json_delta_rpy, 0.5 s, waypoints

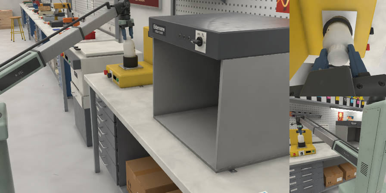R 978 416 302, 9 -4 -100, -98 -20 -8, 42. Camera 219 -1787 662, 35 88 -32, 93 -37 -1

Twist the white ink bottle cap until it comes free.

{"arm": {"position": {"x": -8.9, "y": -2.7, "z": -1.0}, "rotation": {"roll": -0.8, "pitch": 1.4, "yaw": 31.8}, "grip": 0.33}}
